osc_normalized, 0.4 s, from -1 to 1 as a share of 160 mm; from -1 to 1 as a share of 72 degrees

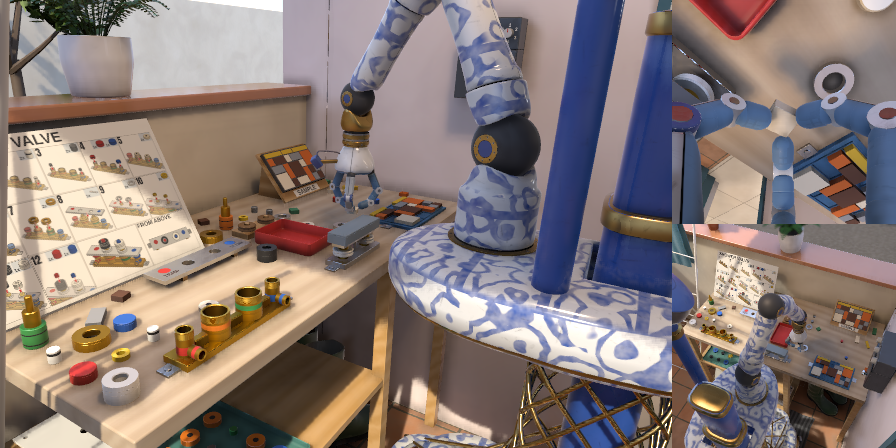R 404 -106 844, 0 0 -100, 29 -96 0, 23, tips 0 -19 132, 17 9 132, -17 9 132. Base. Camera -123 893 1193, 47 -82 -32, -86 -50 3

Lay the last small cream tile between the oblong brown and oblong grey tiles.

[-0.070, -0.668, -0.002, -0.003, 0.003, -0.152, 0.89, 0.000, 0.000, 0.000, 0.000, 0.000, 0.000, 0.000, 0.000, 0.000, 0.000, 0.000, 0.000]
